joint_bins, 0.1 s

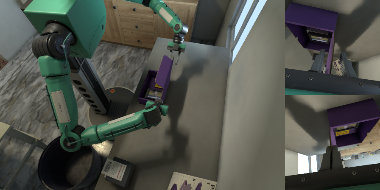R joints 18 45 -26 103 88 -73 -59, 524 -219 980, 6 72 -69, -99 11 3, 2. L joints 49 41 -67 95 99 -59 -59, 554 88 981, -9 -71 -70, 99 -10 -3, 35. Torso joints 797. Base. Camera 595 -663 1812, -19 49 -85, 97 22 -9

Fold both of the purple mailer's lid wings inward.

128 128 128 128 128 128 128 0 128 128 128 128 128 128 129 81 128 128 128 128
